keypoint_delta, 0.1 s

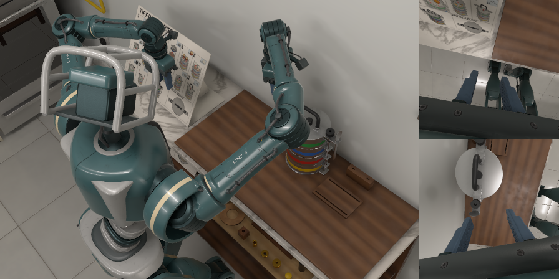R 108 1044 993, 11 99 -5, -47 1 -88, 59. L -257 1094 1111, 1 100 0, 67 -1 -74, 40. Base. Camera 1378, -8 78 62, 99 10 0

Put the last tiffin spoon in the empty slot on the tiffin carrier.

R494501447472500522517500497 L500500500500500500500500500 B500500500
